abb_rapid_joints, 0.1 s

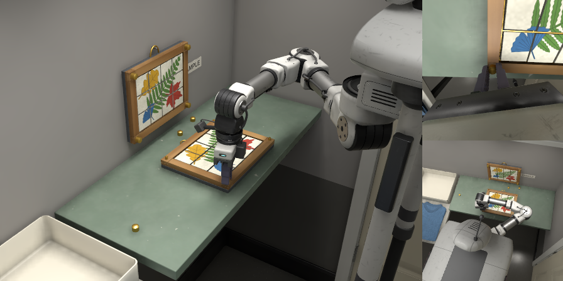R joints 45 91 -86 138 -87 92 -106, 535 134 45, 0 1 -100, 34 -94 0, 17. Torso joints 615. Base. Camera -57 1033 827, 50 -69 -53, -81 -59 2
MoveAbsJ [44.6,90.6,-86.0,138.0,-86.8,91.9,-106.2], vmax, fine, tool0;
g_MoveTo 16.6;
Set_torso [615.4];
Set_base [0.0,0.0,0.0];

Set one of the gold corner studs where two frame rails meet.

MoveAbsJ [44.6,90.6,-86.1,138.0,-86.9,91.9,-106.3], vmax, fine, tool0;
g_MoveTo 29.7;
Set_base [-0.1,0.0,0.0];
